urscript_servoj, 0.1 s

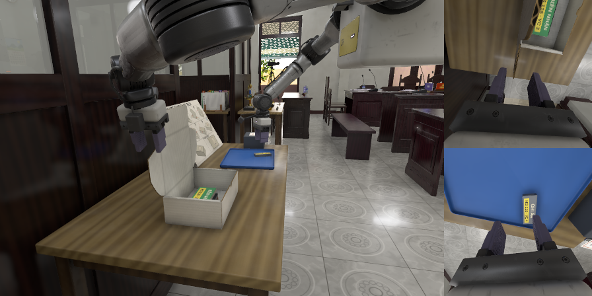R joints 47 79 -91 99 72 -49 -1, 341 -517 879, 0 0 -100, 47 -89 0, 50. L joints 70 43 -86 94 85 -70 -40, 540 186 1019, 0 -26 -97, -100 0 0, 40. Torso joints 482. Base. Camera 225 758 1172, 23 -94 -26, -97 -23 -3
servoj([0.8209, 1.3853, -1.5876, 1.7270, 1.2628, -0.8566, -0.0261]) # right
rq_move(120) # right
servoj([1.2289, 0.7466, -1.5082, 1.6458, 1.4781, -1.2152, -0.7016]) # left
rq_move(146) # left
set_torso([0.482])
set_base([0.000, 0.000, 0.0000])

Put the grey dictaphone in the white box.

servoj([0.7920, 1.4206, -1.5819, 1.6716, 1.3292, -0.8100, -0.0230]) # right
servoj([1.2300, 0.7474, -1.5081, 1.6443, 1.4787, -1.2165, -0.7038]) # left
